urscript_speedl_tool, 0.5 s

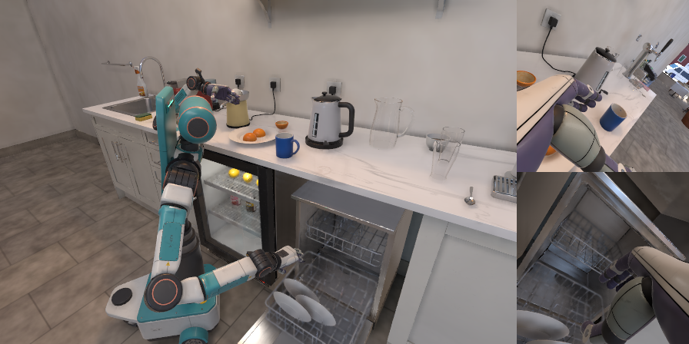R 86 847 798, 28 93 25, 70 -38 61, 60, tips 15 10 122, 21 85 123, 4 85 123, -13 85 119, -28 87 105. L -164 279 1274, 31 33 -89, -94 -3 -34, 93, tips 15 10 122, 21 -103 119, 4 -105 123, -13 -106 119, -28 -102 98. Camera 1232, -2 47 88, 100 5 0

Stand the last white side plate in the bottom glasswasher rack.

halt
